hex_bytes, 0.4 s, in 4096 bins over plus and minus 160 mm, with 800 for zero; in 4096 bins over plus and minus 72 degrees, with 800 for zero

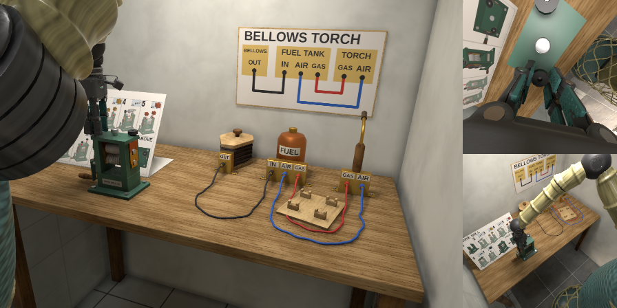R -391 269 956, -1 100 0, -7 0 -100, 26. Base. Camera 474, 1 34 94, 100 -3 0

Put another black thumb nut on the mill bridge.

7FB8048007FF806B62D58800800800
